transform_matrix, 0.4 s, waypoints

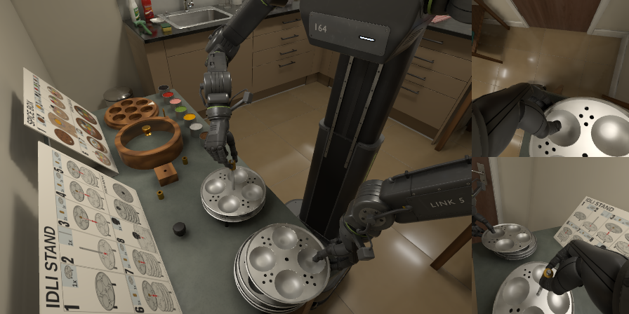R 415 -82 163, -15 39 -91, 94 35 -1, 6, tips 13 25 104, 13 51 105, 6 37 56, -8 36 50, -18 34 45. L 420 213 57, 50 -53 -69, 47 -50 72, 15, tips 13 -25 104, 20 -52 105, 5 -54 105, -8 -34 56, -18 -33 50. Base. Camera 746 297 632, -50 -55 -67, -72 69 -2
right matrix: -0.313 0.938 -0.148 0.415 0.855 0.346 0.386 -0.082 0.413 -0.006 -0.911 0.163; gripper: 0.006; thumb: 0.013 0.025 0.104; index: 0.013 0.051 0.105; middle: 0.006 0.037 0.056; ring: -0.008 0.036 0.050; little: -0.018 0.034 0.045
left matrix: 0.728 0.474 0.496 0.420 0.686 -0.502 -0.527 0.213 -0.001 0.724 -0.690 0.057; gripper: 0.015; thumb: 0.013 -0.025 0.104; index: 0.020 -0.052 0.105; middle: 0.005 -0.054 0.105; ring: -0.008 -0.034 0.056; little: -0.018 -0.033 0.050
base: 0.000 0.000 0.000

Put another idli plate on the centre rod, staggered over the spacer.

right matrix: -0.307 0.941 -0.140 0.415 0.862 0.337 0.379 -0.081 0.404 -0.004 -0.915 0.110; gripper: 0.000; thumb: 0.013 0.031 0.103; index: 0.013 0.047 0.104; middle: 0.005 0.038 0.056; ring: -0.008 0.035 0.050
left matrix: 0.728 0.473 0.495 0.419 0.685 -0.502 -0.528 0.213 -0.001 0.724 -0.690 0.057; gripper: 0.007; thumb: 0.013 -0.029 0.104; index: 0.020 -0.051 0.105; middle: 0.005 -0.048 0.105; ring: -0.008 -0.033 0.055; little: -0.017 -0.033 0.050
base: 0.001 0.001 0.000
